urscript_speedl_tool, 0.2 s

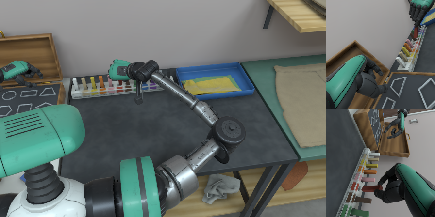R -169 665 826, -9 70 71, -99 -15 2, 2, tips 16 35 125, 15 61 125, 7 43 68, -10 41 60, -21 40 55. L -498 666 801, 29 88 37, -55 47 -69, 12, tips 15 -28 125, 16 -67 126, 6 -43 74, -10 -40 66, -22 -39 59. Base. Camera 1593, 1 72 70, 100 -1 0

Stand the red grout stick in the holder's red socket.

speedl(in_tool([-0.014, 0.022, 0.011, -0.08, -0.09, -0.37]), a=5) # right
rq_move(255) # right
set_thumb([0.000, 0.000, 0.000]) # right
set_index([0.000, 0.000, 0.000]) # right
set_middle([0.000, 0.000, 0.000]) # right
set_ring([0.000, 0.000, 0.000]) # right
set_little([0.000, 0.000, 0.000]) # right
speedl(in_tool([0.000, 0.000, 0.000, 0.00, 0.00, 0.00]), a=5) # left
rq_move(223) # left
set_thumb([0.000, 0.000, 0.000]) # left
set_index([0.000, 0.000, 0.000]) # left
set_middle([0.000, 0.000, 0.000]) # left
set_ring([0.000, 0.000, 0.000]) # left
set_little([0.000, 0.000, 0.000]) # left
set_base([0.000, 0.000, 0.00])
